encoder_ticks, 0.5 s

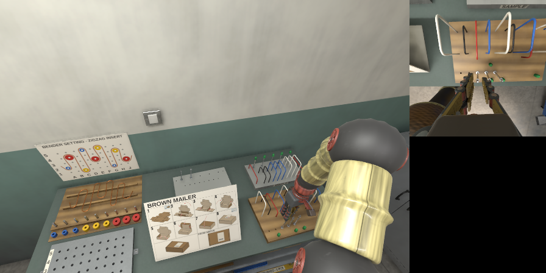R joints 43 14 40 100 0 26 -43, 383 -325 1011, 0 0 -100, 0 -100 0, 22. Torso joints 399. Base. Camera 57 166 1898, 72 -19 -67, -25 -97 0
2535,2207,2504,3188,2047,2341,1559,22,399,0,0,2048

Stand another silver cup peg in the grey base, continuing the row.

2537,2244,2523,3170,2047,2304,1557,22,399,0,0,2048
